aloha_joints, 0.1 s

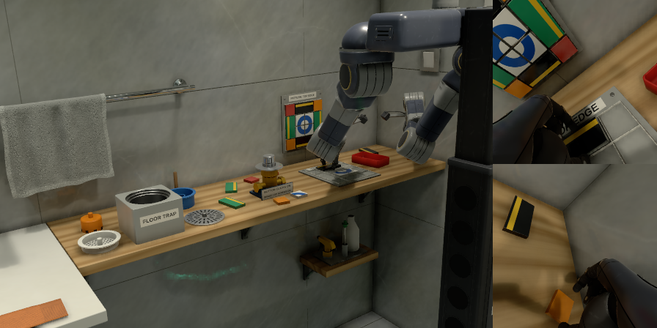R joints -21 31 64 90 -34 -65 -8, 479 -444 856, -11 -13 -99, 76 -65 0, 31, tips 15 15 125, 15 78 125, 6 44 74, -10 40 66, -21 39 60. L joints -19 47 -43 54 0 -70 57, 573 -104 844, -1 0 -100, -100 0 1, 22, tips 15 -21 124, 15 -70 126, 6 -45 63, -10 -43 56, -22 -42 50. Torso joints 620. Base. Camera -811 1107 1400, 81 -50 -29, -54 -84 -5
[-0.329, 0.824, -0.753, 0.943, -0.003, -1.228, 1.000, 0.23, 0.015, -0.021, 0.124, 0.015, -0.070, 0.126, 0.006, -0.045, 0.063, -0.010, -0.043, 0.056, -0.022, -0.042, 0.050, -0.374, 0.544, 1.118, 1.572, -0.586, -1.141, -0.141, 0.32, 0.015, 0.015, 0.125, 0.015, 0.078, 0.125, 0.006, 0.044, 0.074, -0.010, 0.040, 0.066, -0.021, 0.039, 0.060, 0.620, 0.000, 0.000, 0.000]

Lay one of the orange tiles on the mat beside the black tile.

[-0.328, 0.821, -0.755, 0.944, -0.007, -1.225, 1.003, 0.07, 0.016, -0.034, 0.121, 0.016, -0.057, 0.122, 0.006, -0.045, 0.064, -0.010, -0.043, 0.055, -0.022, -0.042, 0.050, -0.375, 0.537, 1.121, 1.563, -0.582, -1.129, -0.135, 0.32, 0.015, 0.017, 0.125, 0.015, 0.077, 0.125, 0.006, 0.043, 0.074, -0.010, 0.040, 0.065, -0.021, 0.039, 0.060, 0.620, 0.000, 0.000, 0.000]
